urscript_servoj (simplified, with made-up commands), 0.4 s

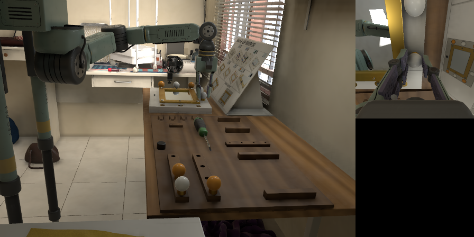R joints -79 97 84 88 83 96 80, 688 317 59, 1 1 -100, 100 0 1, 27. Torso joints 592. Base. Camera 492 -881 366, 7 94 -33, 100 -6 5
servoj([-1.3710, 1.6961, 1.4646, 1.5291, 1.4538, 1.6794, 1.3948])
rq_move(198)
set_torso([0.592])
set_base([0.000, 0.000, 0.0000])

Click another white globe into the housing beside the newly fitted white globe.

servoj([-1.3765, 1.7004, 1.4627, 1.5374, 1.4504, 1.6783, 1.3915])
rq_move(170)
set_torso([0.590])
set_base([0.000, 0.000, -0.0001])
